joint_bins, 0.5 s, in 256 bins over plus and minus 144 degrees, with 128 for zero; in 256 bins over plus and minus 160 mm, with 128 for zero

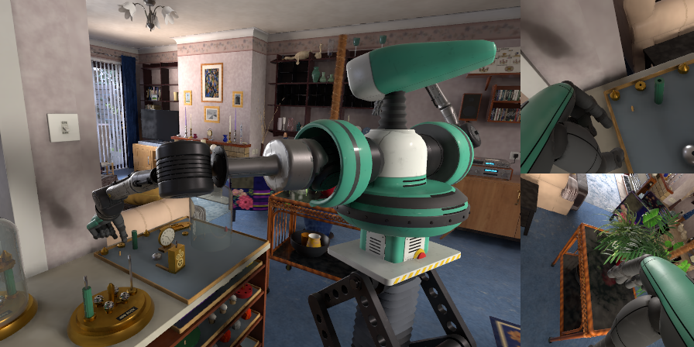R joints 101 78 -40 99 -94 112 -163, 380 -426 1332, 0 -1 -100, 100 -1 0, 96, tips 15 -12 123, 21 106 124, 4 106 125, -13 107 122, -28 104 102. L joints 38 93 -56 77 112 -28 14, 471 614 929, 20 -31 -93, -84 -54 0, 16, tips 15 -25 124, 15 -68 126, 6 -43 74, -10 -40 66, -22 -39 60. Torso joints 297. Base. Camera -447 641 1332, 85 -48 -22, -48 -87 4

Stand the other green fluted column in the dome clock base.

128 128 128 128 128 128 128 255 128 128 128 128 128 128 128 128 128 128 128 128 128 128 128 138 107 134 112 111 118 130 40 128 128 128 128 128 128 128 128 128 128 128 128 128 128 128 128 128 128 128
